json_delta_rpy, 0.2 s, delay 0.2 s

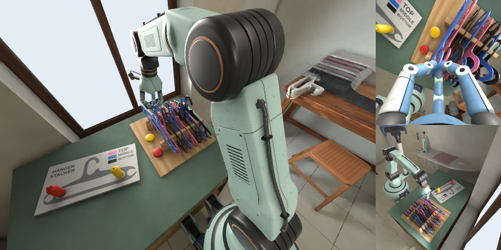R 510 1 263, 3 8 -100, 0 -100 -8, 1, tips 0 -11 146, 5 4 145, -6 4 146. Base. Camera 40 163 668, 52 -40 -75, -61 -80 0

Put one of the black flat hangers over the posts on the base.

{"arm": {"position": {"x": 2.2, "y": 3.0, "z": -16.1}, "rotation": {"roll": -0.7, "pitch": 0.5, "yaw": 0.0}, "grip": 0.00}}
